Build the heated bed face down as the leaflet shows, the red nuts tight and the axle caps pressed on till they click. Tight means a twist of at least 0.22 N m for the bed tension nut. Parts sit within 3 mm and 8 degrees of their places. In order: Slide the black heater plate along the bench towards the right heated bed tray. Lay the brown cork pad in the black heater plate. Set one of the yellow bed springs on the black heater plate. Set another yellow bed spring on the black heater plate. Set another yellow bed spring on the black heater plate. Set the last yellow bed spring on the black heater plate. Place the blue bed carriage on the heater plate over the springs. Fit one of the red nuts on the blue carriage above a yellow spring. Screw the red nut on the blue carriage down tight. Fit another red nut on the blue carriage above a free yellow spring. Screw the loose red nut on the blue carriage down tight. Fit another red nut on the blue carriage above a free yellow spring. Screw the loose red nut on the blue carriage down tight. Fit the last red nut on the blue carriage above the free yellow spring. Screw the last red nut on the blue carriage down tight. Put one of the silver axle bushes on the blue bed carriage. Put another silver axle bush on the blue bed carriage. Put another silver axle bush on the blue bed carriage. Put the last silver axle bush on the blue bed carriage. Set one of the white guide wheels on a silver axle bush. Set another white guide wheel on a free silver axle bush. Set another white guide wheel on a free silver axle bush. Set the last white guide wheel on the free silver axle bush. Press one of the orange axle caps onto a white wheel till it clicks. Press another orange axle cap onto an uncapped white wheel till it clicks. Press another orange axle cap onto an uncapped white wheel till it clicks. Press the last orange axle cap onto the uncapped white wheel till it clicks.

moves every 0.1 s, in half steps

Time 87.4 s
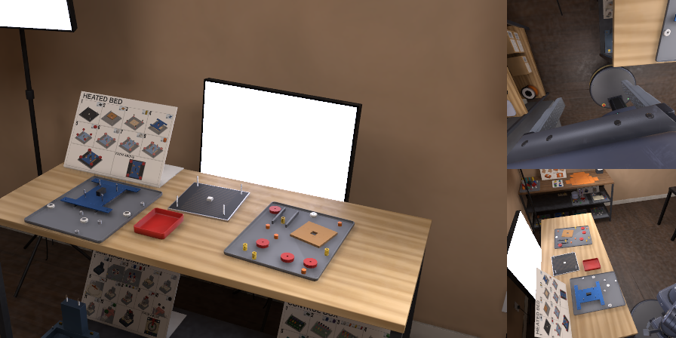C525 R259682693500600500598500482110e273595614

R502500498
B500498500
B500493499
R502498500 B500485497
B500477495
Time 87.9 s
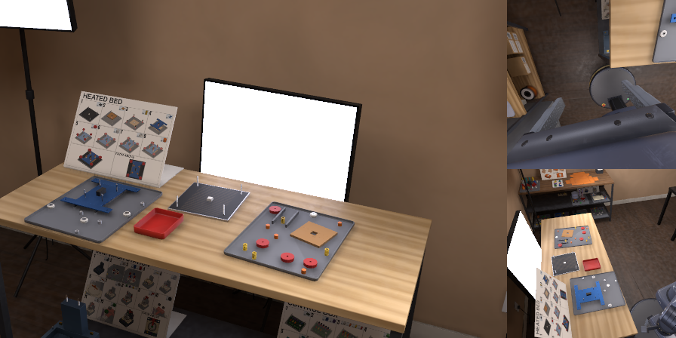C525 R263682692500600500598500482110e276595614

R504498498 B500470494
B501464492
B501458491
B500451490
B500446489
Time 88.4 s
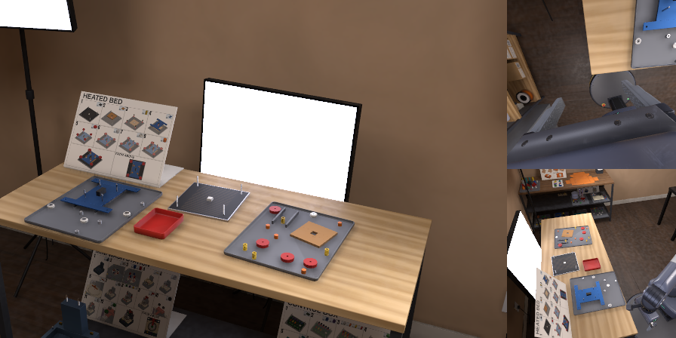C525 R286682689500600500598500479110e298595610

B500442488
B500438487
B500434487
B500432486
B500430486
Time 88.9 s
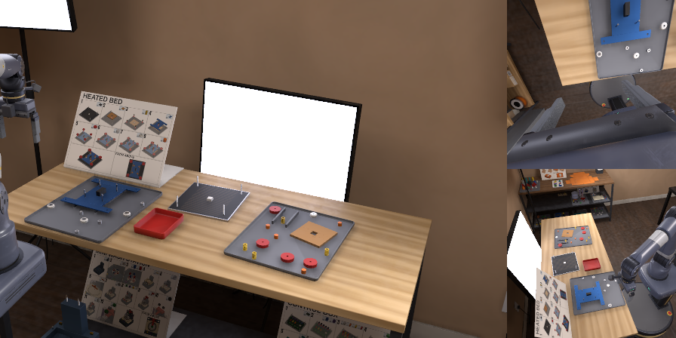C525 R326682682500600500597500474110e333595603

B501429486
B501428485
B500428485
B500430486
B500432486
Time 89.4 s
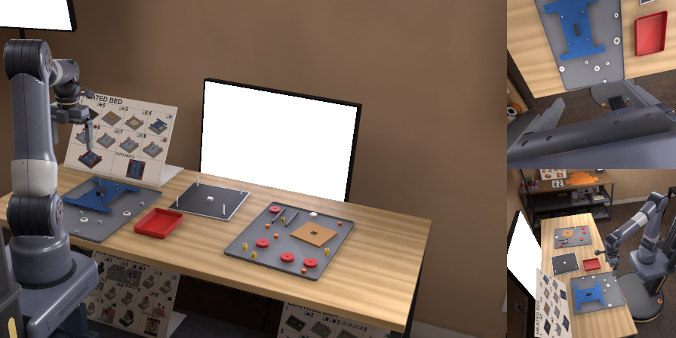C525 R374682671500600500595500468110e373595592

B500435486
B500438487
B500442488
B500447489
B501453491
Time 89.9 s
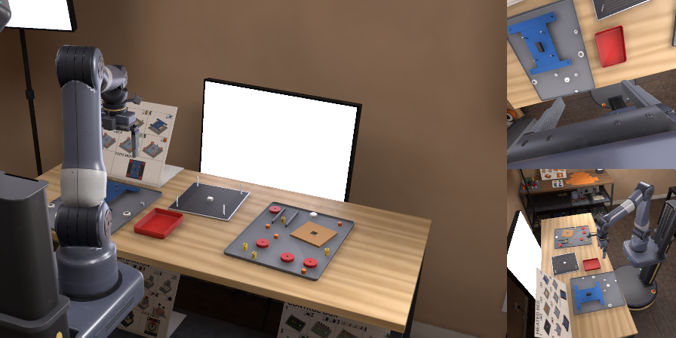C525 R409682660500600500593500464110e405595582

B501460492
B500466493
B500473494
B500480496
B500487497
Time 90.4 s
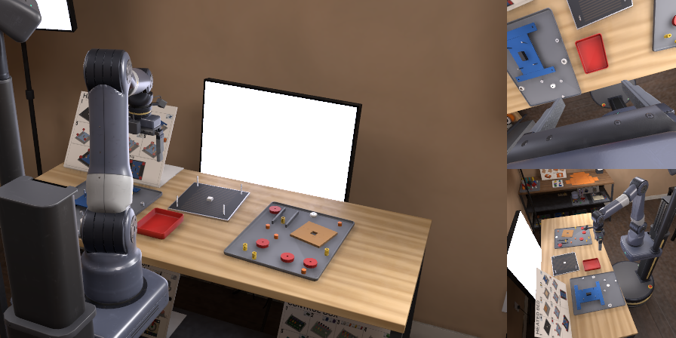C525 R426682655500600500592500462110e423595576

hold
hold
hold
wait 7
R502498498
R502498496
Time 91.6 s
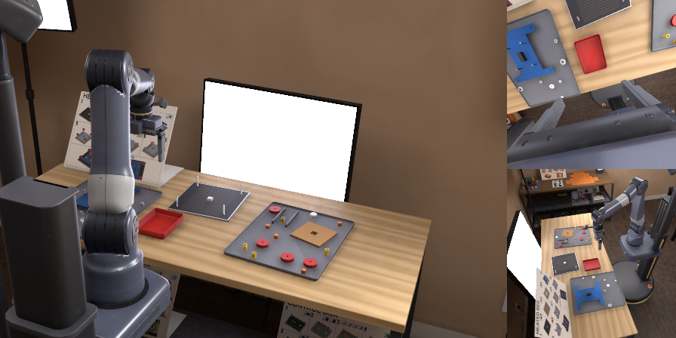C525 R427682655500600500592500462110e424595575

hold
hold
hold
B503500500
B509500500
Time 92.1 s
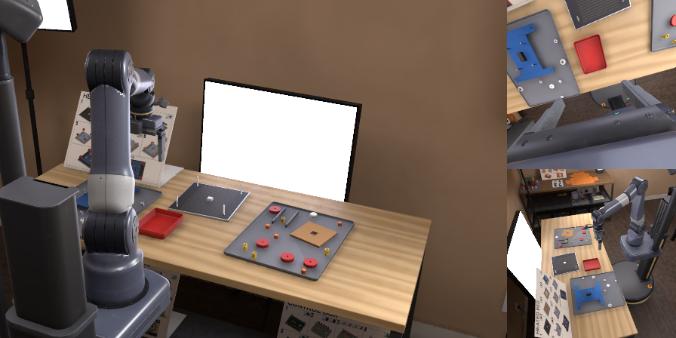C525 R427681655500600500592500462110e424595575

B513500500
B510500500
hold
hold
hold
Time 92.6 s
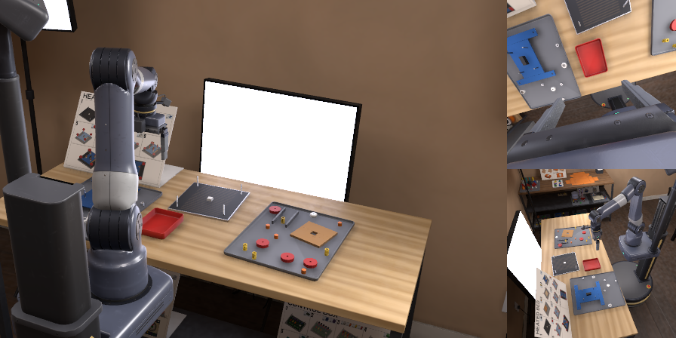C525 R428681658500600500592500462110e425595579

hold
hold
R511510511500500500460
R525522525500500500460
R540536542500498500460
R549548555500498500460
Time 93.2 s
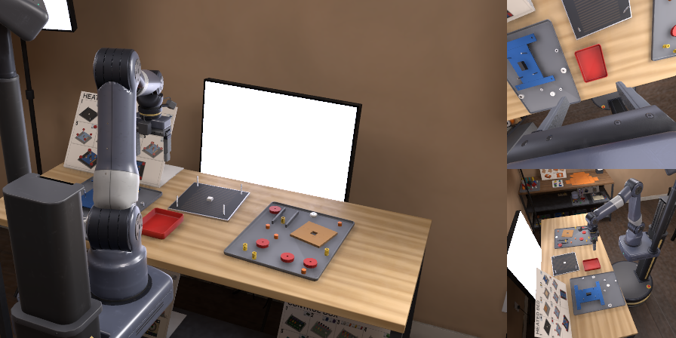C525 R432685662500600500592500462091e427597586

R555552561500498500460
R556554563502498500460
R556554563502498500465
R556554563
R556552563
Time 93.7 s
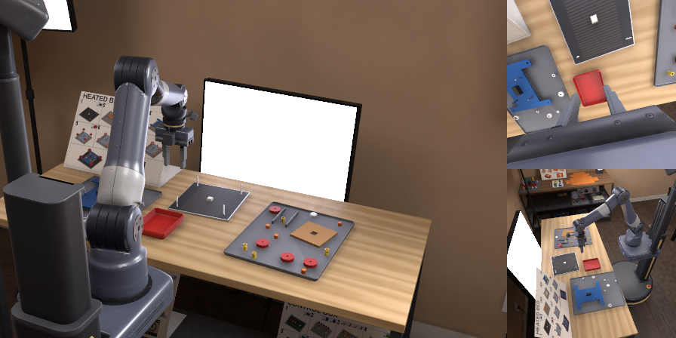C525 R448701681500600500593500464042e434607606

R554552563502498500500
R554554563
R555554561500498498500
R556552563
R555552561502498500500
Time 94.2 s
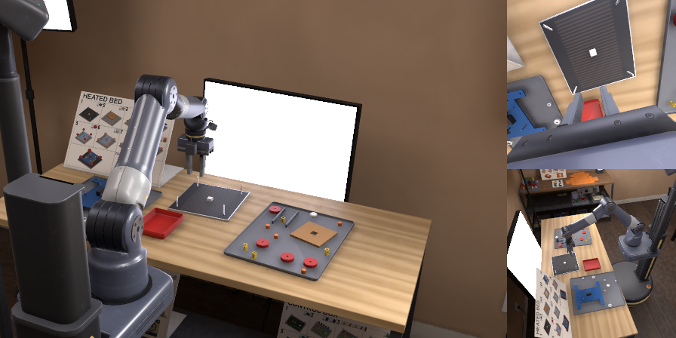C525 R464716699500600499594500465034e443624625

R549556555
R541562546502498500500
R526560530
R513556515
R504540504
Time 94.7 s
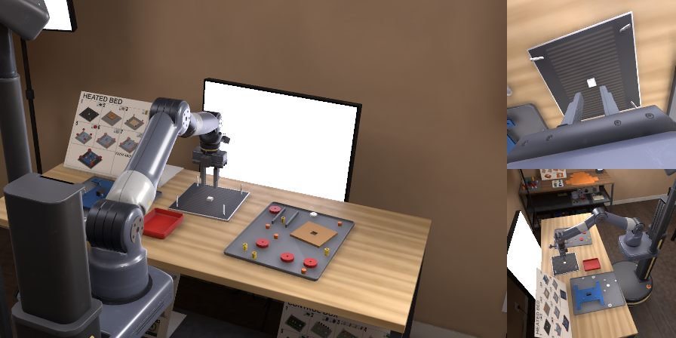C525 R473732710499600500594500466034e449642635

R502526500
R500510498
hold
hold
hold
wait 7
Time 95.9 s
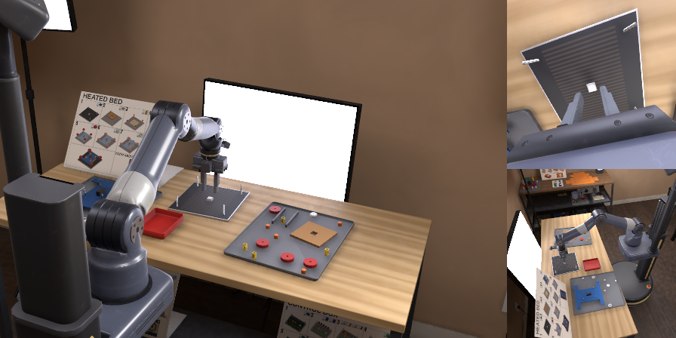C525 R473736710500600500594500466034e449644636

R500516498
R500534496500500498500
R500536496
R500524498
R500514498
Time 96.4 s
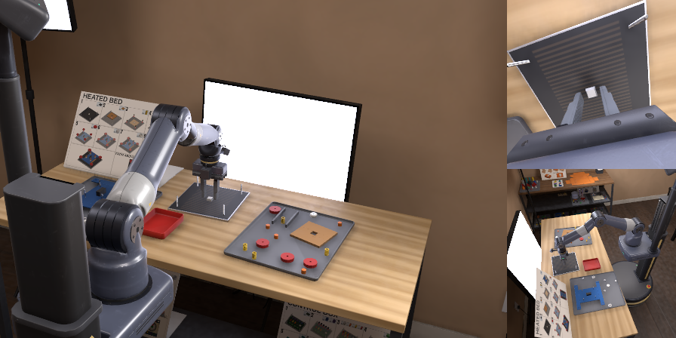C525 R473743710500600500594499466034e449647637

R500506498
hold
hold
R500498498500500500466
hold
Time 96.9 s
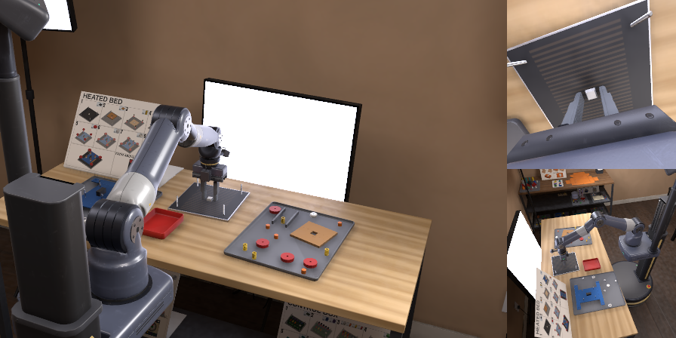C525 R473744710500600500594499466032e449648637

hold
hold
hold
R507498490
R513498479500502500500
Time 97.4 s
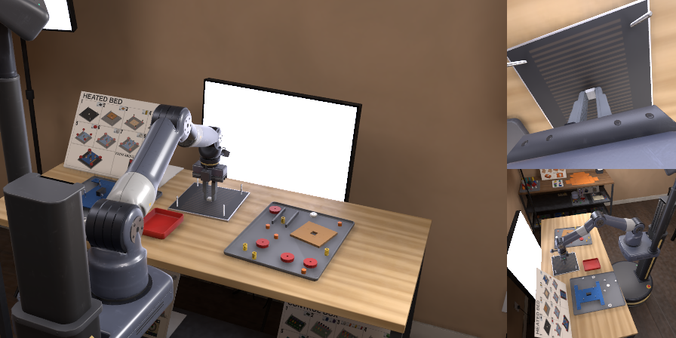C525 R473744709500600500594500467018e449647637

R524498465500504500500
R531498456498506500500
R533498452
R533498454498504498500
R531498456498506498500
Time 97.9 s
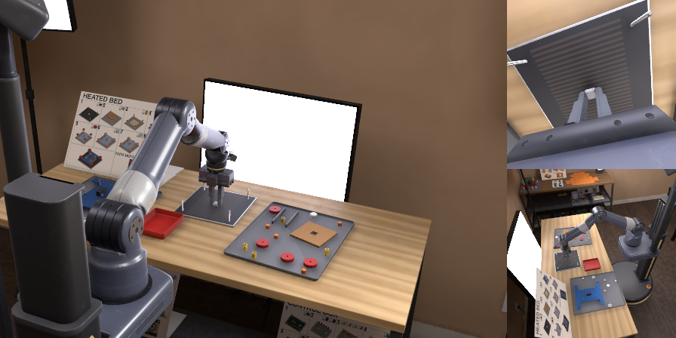C525 R479744701500600501593501464018e453641633

R528498460
R522498467498504500500
R515498477
R511498487
hold
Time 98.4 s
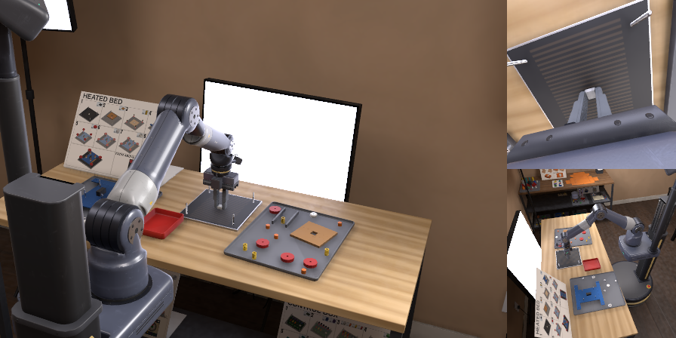C525 R483744695500600501592501461018e455638630

R504498492
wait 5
R500498498500500500500
hold
hold
hold
R500498498500500500514
R500498498500500500510
hold
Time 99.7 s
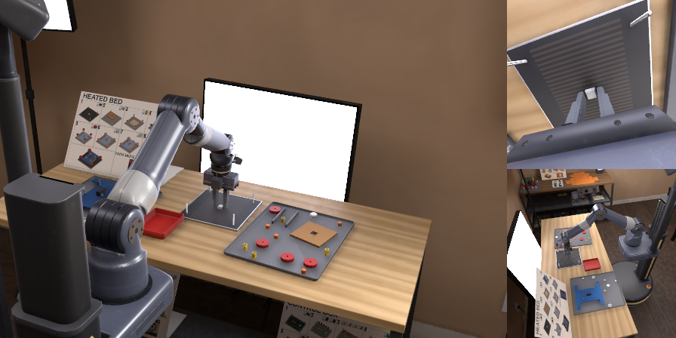C525 R483744695500600501592501461029e455638630

hold
R500492498
R502472496498500500500
R506448492
R515424491502502498500
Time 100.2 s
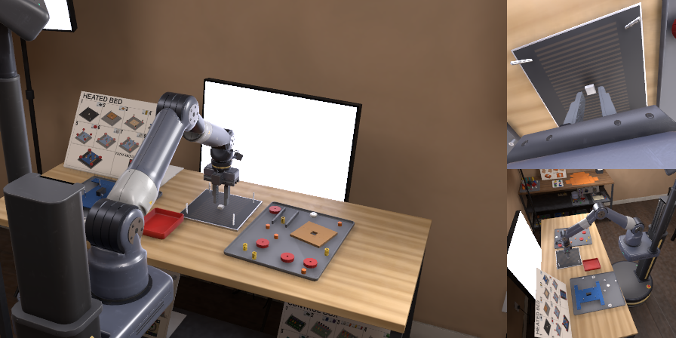C525 R484738695500600500592500461028e455635629

R531420484504504496527
R558442469508506496500
R579470458510508497500
R589486451512508495500
R591494451512508493500
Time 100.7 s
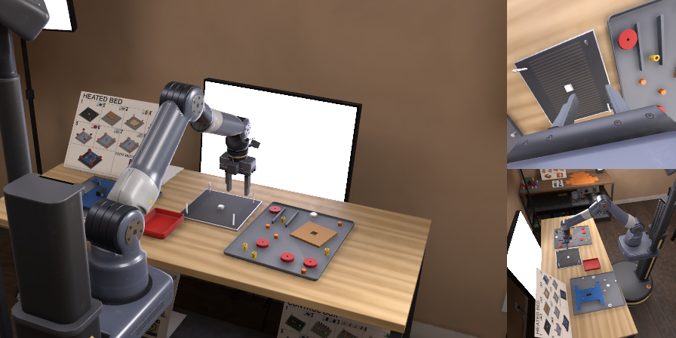C525 R498725688503600507590500456054e460625618

R595496449512510493500
R593498451512508493500
R593498451512508493500
R593496451512510493500
R593496451512510493500
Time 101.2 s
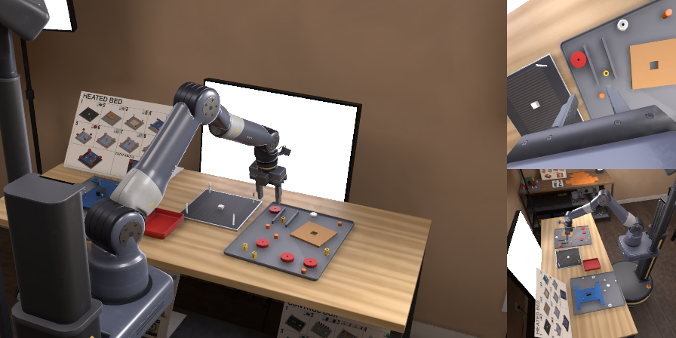C525 R526725673511598519586500448055e470623609

R591496451511508491500
R593498451511508491500
R593498449513508491500
R593496449512510493500
R589502451510510493500
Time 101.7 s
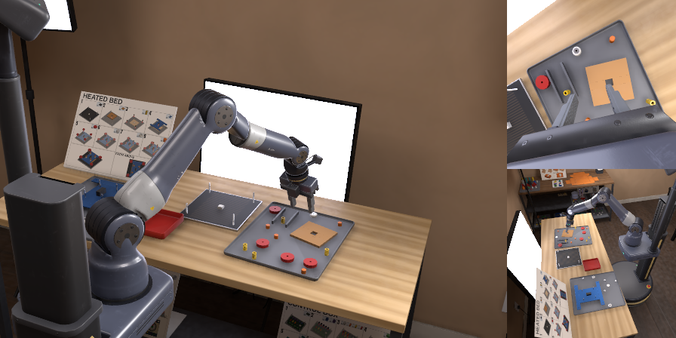C525 R551724659520594528581500441055e481625600

R583514457511508491500
R568528464508506492500
R543544476504504494500
R519550489502502496500
R504536496
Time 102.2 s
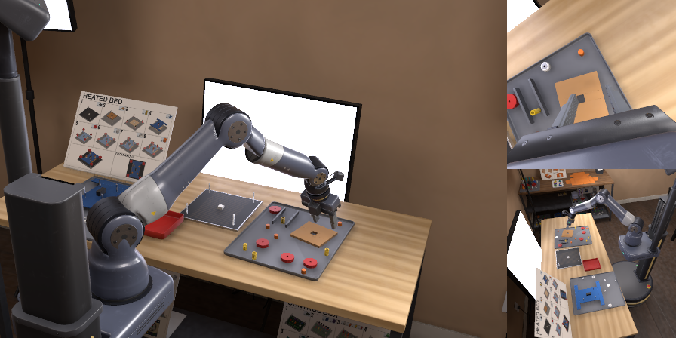C525 R567734652527591532578499438055e490633597

R500520498
hold
hold
hold
hold
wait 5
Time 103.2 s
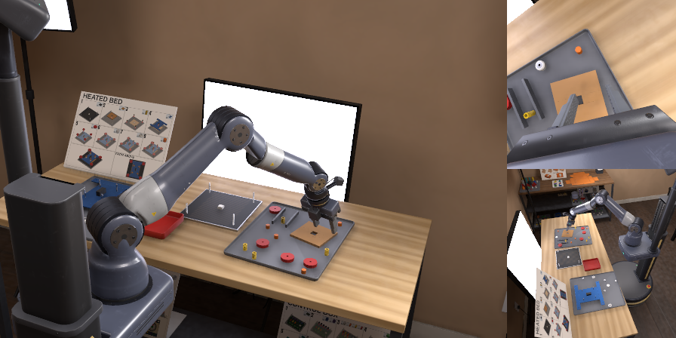C525 R567736651527591533578499437055e491635597

hold
R494516500
R492532500502500502500
R494532500
R496522498
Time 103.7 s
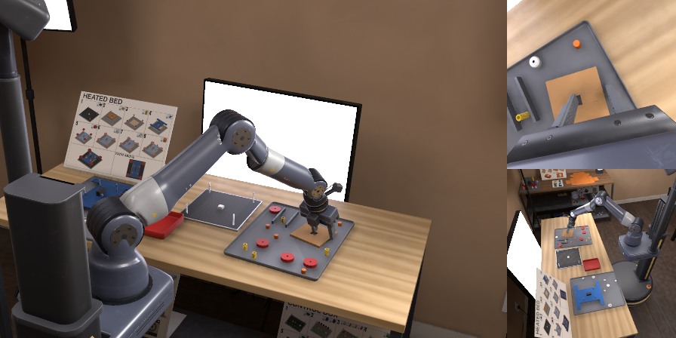C525 R566742652526591533578500437055e492637598

R496512498
R498504500
hold
hold
R500498498500500500460
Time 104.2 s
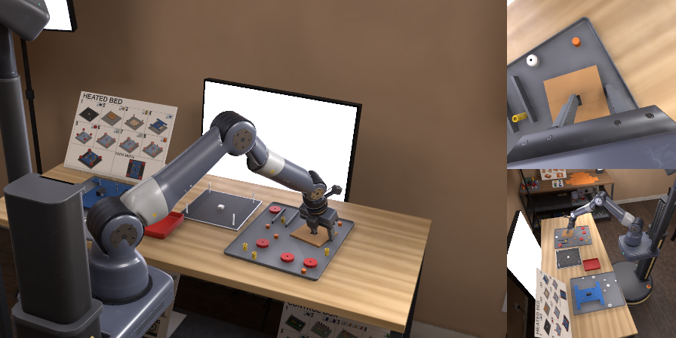C525 R566743652526591533578500437055e493638599

R500498498500500500460
R498498498500500500460
R498498498500500500460
R498494500500500498490
R498478500500500498490
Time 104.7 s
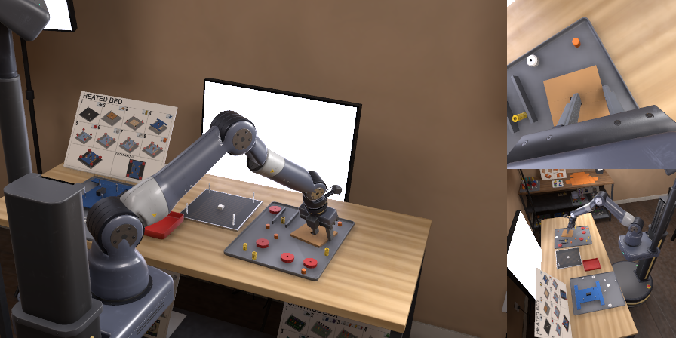C525 R566743652527591533578500437044e493638599

R496454500500500500490
R486430505500506500500
R469420512500514500500
R447438521500524500500
R428470528500532500500
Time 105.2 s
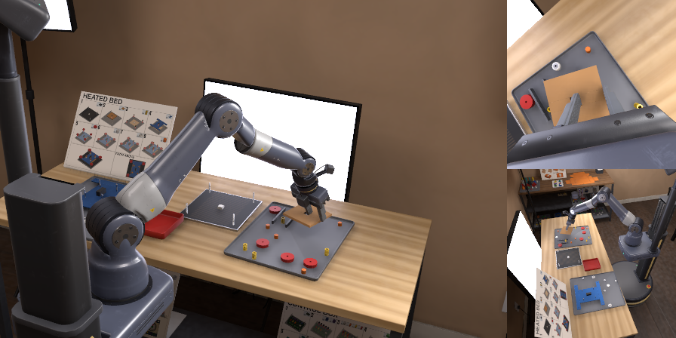C525 R557727655531590529569500427044e484627598

R420490533500534500500
R420496533500534500500
R420498533500536502500
R420498531500536502500
R420498531500536500500
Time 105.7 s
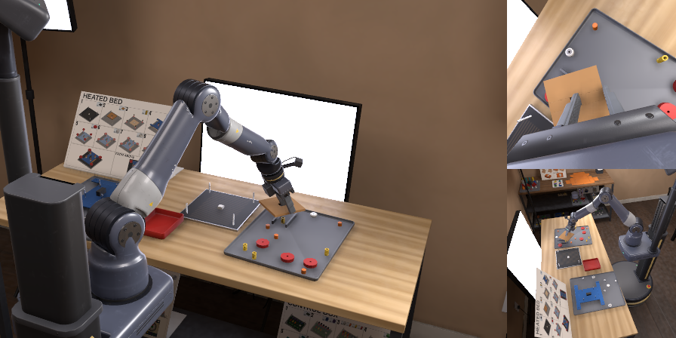C525 R536726665538591518542500409044e470620605

R418500531500536500500
R418498531500536500500
R420498529500536500500
R418498531502536500500
R418500531502536500500
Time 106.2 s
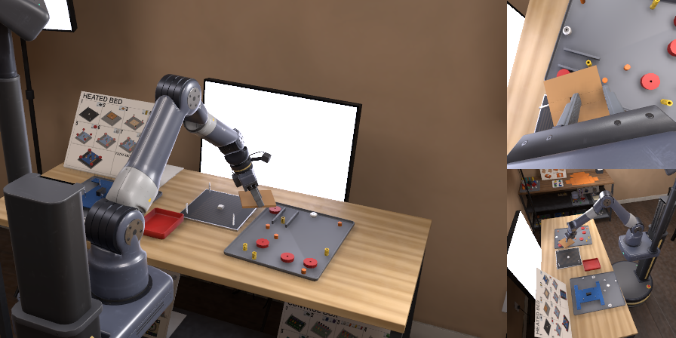C525 R513726674543590504509500400044e457620614

R418500531500536500500
R420498531500536502500
R418498531500536502500
R418500531500536500500
R418508529500534500500
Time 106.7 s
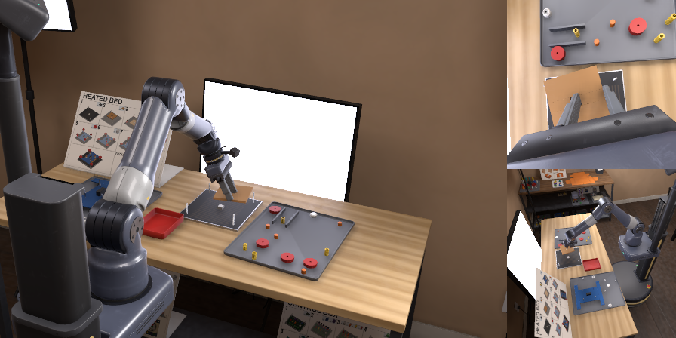C525 R491727683541590489475500403044e446624623

R424516528500532500500
R447536519500524500500
R471550510500512500500
R490544501
R498528500502502500500
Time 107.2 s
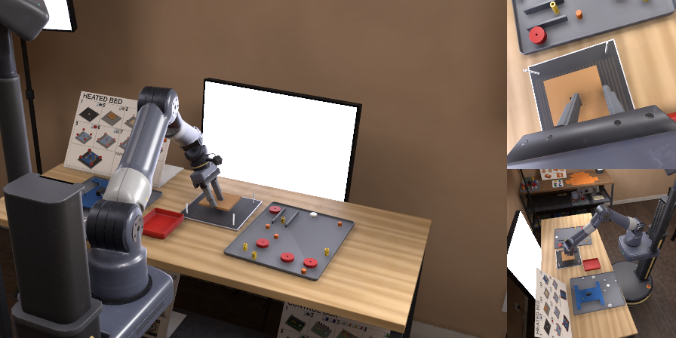C525 R481736687540590483461500408044e441633631

R500512498
hold
hold
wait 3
R502502498
R502506498502500502500
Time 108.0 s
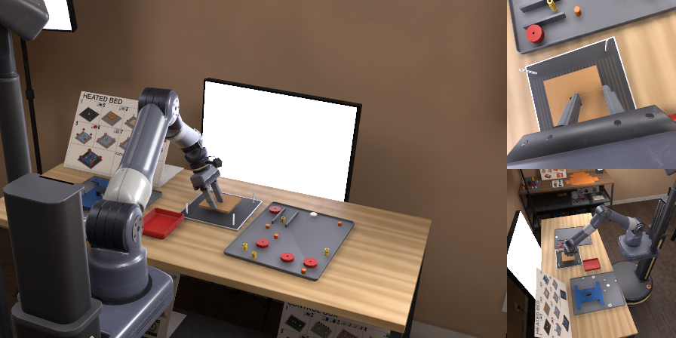C525 R481738687539590483461500408044e442634632

R502508496
R502508496502498502500
R502508498
R500508498
R500508498
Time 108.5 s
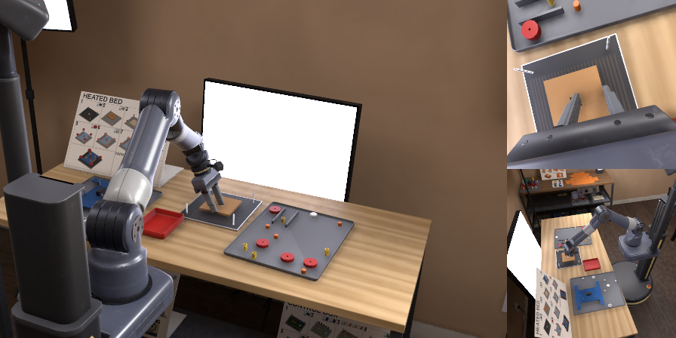C525 R481741687538591485462501408044e443634632

R500504498
R500500498
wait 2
R500500498500500500515
R500500498500500500508
hold
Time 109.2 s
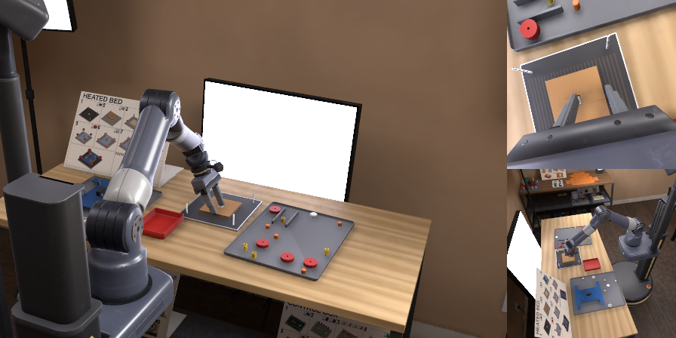C525 R481741687538591485461501408052e443635632

hold
R500494498
R500476498
R502454496
R505432486502496502500
R512422471502490506477
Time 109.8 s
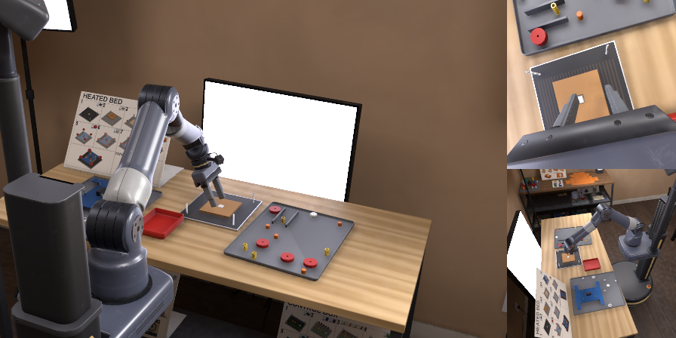C525 R482732686538591486463501407052e442629628

R523442447503480510500
R532472432505474514500
R532492424503472518500
R533498422503470518500
R533500422501470516500
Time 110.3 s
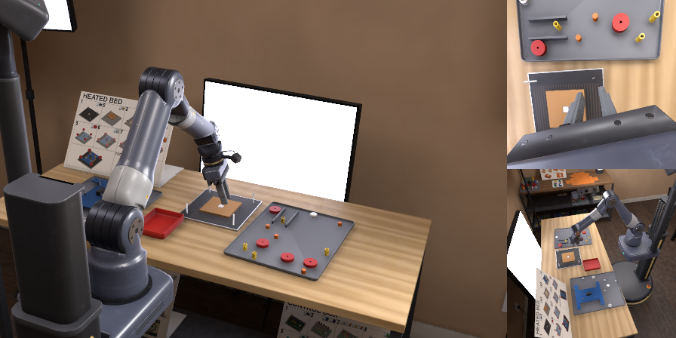C525 R489725669527596497486501401029e448614612

R533500422501472516500
R532500424499472518500
R533500422499470518500
R531500420497470518500
R531500420497470516500
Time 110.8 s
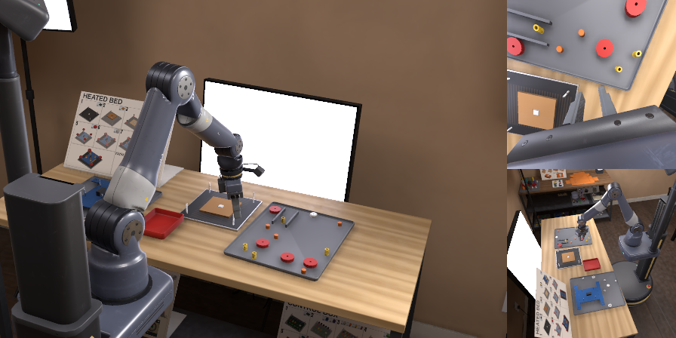C525 R498725647511599502513500401029e455608598

R531508422495470516500
R528518428495472516500
R519536451495482510500
R509548475498490504500
R503542490
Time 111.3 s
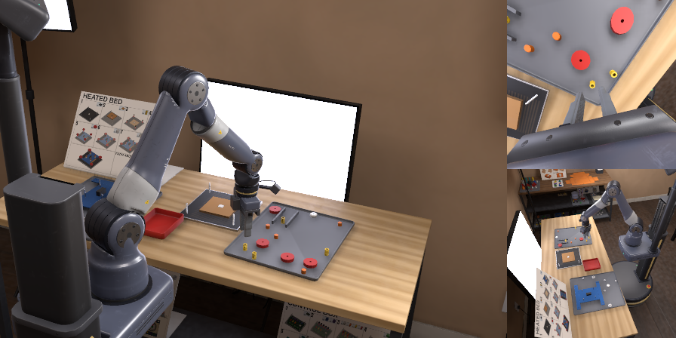C525 R504732632500600500533500406029e464610595

R500526496
R500510498
hold
hold
hold
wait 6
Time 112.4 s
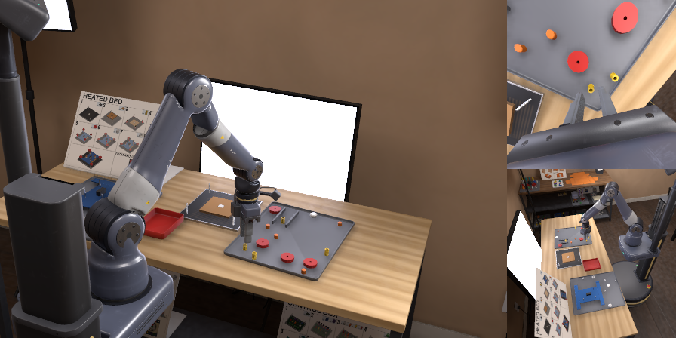C525 R504736632500600500533500406029e465611596

R498520500
R498538500
R498538500
R500526500
R500514498
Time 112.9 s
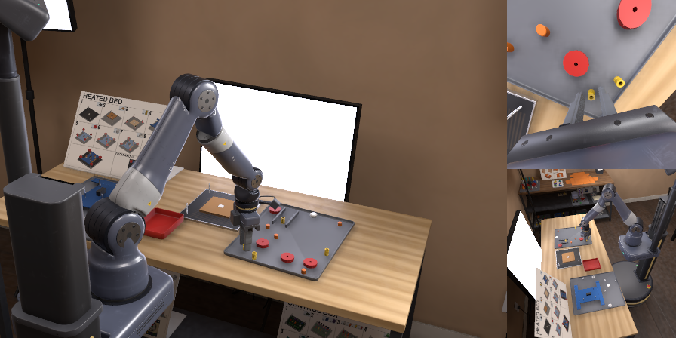C525 R504744632500600500533500406029e469615599

R500506498
hold
hold
R498498500500500500471
hold
hold
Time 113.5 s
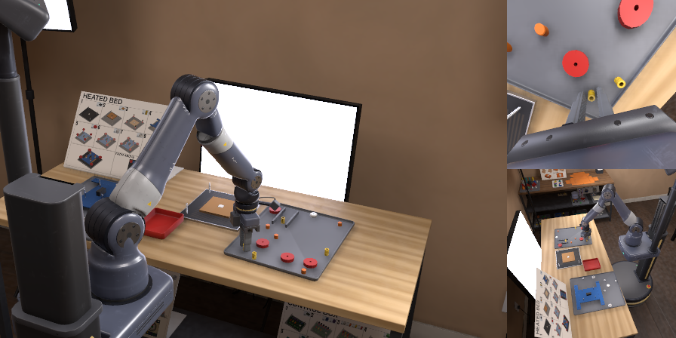C525 R504744632500600500533500406018e469616600

R500500498
hold
hold
R500496498
R500478498
R498456500
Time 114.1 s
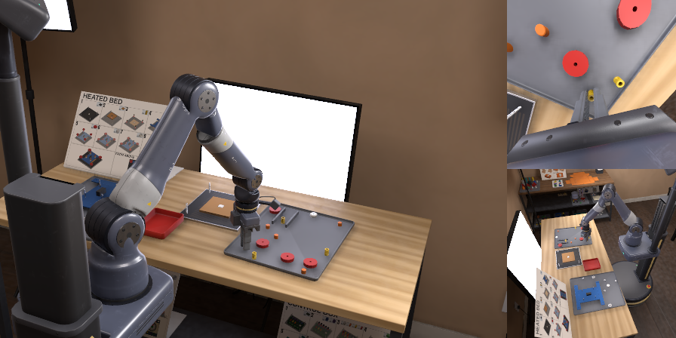C525 R504742632500600500533500406012e468615599

R498430506500498500500
R493414516500494500500
R483426543500486500500
R474452573500478502500
R467478590500474502500
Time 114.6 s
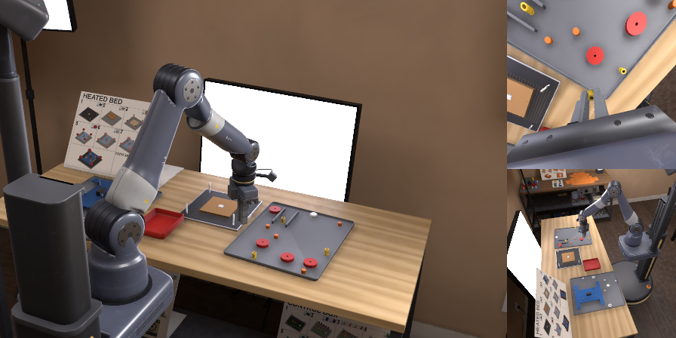C525 R501724641500600500543500410012e459608596

R464494596500472500500
R464500598500470500500
R464500598502470500500
R464498598502470500500
R464498596500470500500
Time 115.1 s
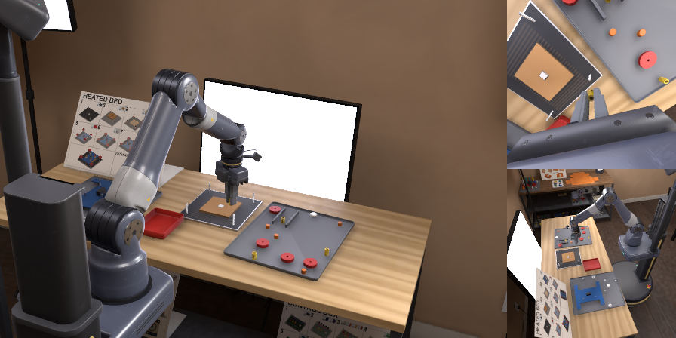C525 R491724668500600500566500425012e456615610

R464500596500470500500
R464500594502470500500
R464500596502470500500
R464498596502472500500
R464498596502472500500
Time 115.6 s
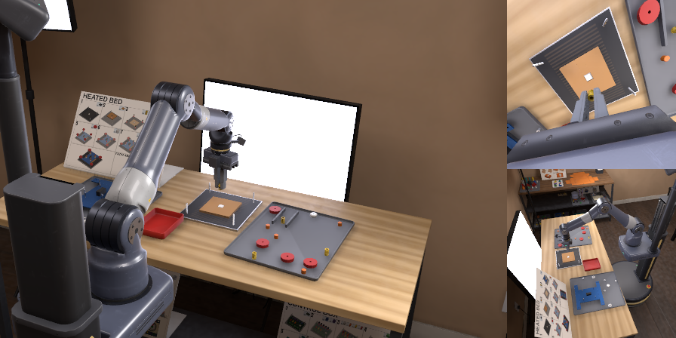C525 R482724695500600499584499446012e452629625

R464498596502470500500
R466500594500470500500
R467502590500472500500
R474516571502478500500
R483528547502484500500
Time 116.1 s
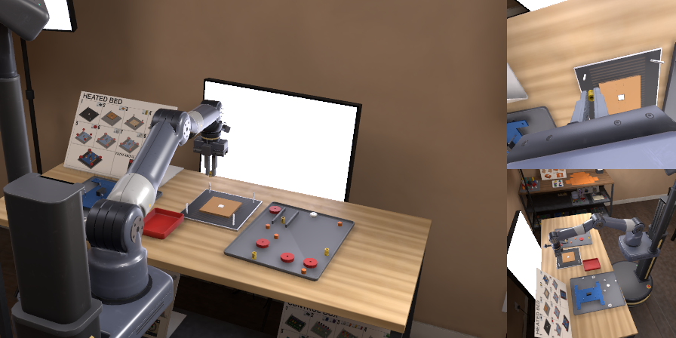C525 R473725720500600499595499470012e448653640

R493528524
R498522508
R500510500
hold
hold
